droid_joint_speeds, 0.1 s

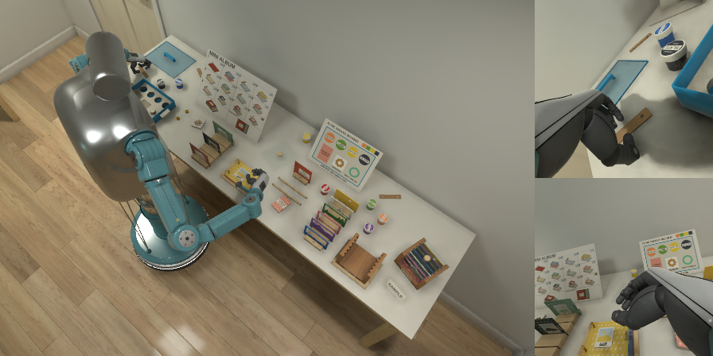R joints -19 55 8 99 115 -45 -9, 380 -331 987, 0 82 -58, 100 0 0, 12, tips 15 33 124, 21 60 125, 4 60 125. L joints -9 51 12 51 98 -42 -65, 300 640 806, -1 0 -100, -100 2 1, 16, tips 17 -25 107, 17 -69 108, 6 -44 74. Torso joints 420. Base. Camera -47 -1042 2438, 28 40 -87, 82 -57 1

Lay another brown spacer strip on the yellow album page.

[0.00, 0.00, 0.00, 0.00, 0.00, 0.00, 0.00, 0.88, 0.000, 0.000, 0.000, 0.000, 0.000, 0.000, 0.000, 0.000, 0.000, 0.14, -0.09, -0.02, -0.20, 0.01, -0.01, -0.19, 0.83, 0.000, 0.000, 0.000, 0.000, 0.000, 0.000, 0.000, 0.000, 0.000, 0.000, 0.000, 0.000, 0.00]
